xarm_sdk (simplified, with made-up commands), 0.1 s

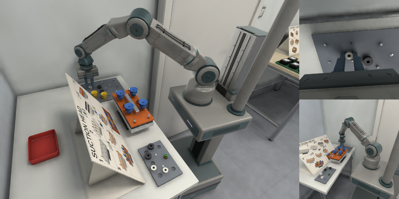R 606 -306 22, 0 0 -100, -99 -17 0, 20. Base. Camera 586 590 621, -30 -72 -63, -94 33 7
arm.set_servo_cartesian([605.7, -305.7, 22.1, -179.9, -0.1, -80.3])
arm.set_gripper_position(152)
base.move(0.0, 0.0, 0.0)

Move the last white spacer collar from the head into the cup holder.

arm.set_servo_cartesian([605.7, -305.7, 21.0, -180.0, -0.2, -80.2])
arm.set_gripper_position(253)
